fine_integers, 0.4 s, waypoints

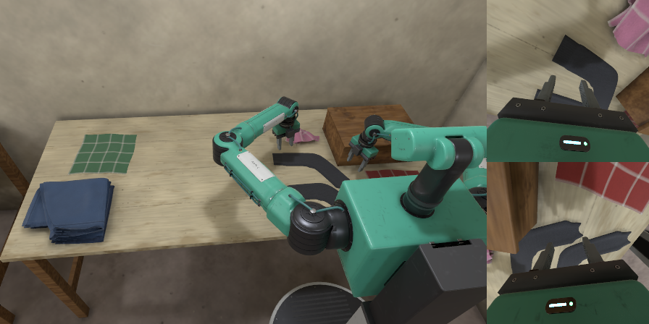R 531 -130 123, -1 8 -100, -92 -39 -2, 58. L 673 149 122, -5 -8 -100, 28 -96 6, 49. Base. Camera -359 505 1169, 67 -11 -74, -13 -99 3
53104,-12966,12326,-25697,17091,834,5814,67287,14854,12222,30383,4356,-984,4918,0,0,0

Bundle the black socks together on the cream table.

51100,-10793,9179,-27180,15848,-31,6114,69630,17055,9002,31274,-1367,-41,4918,2,-4,0
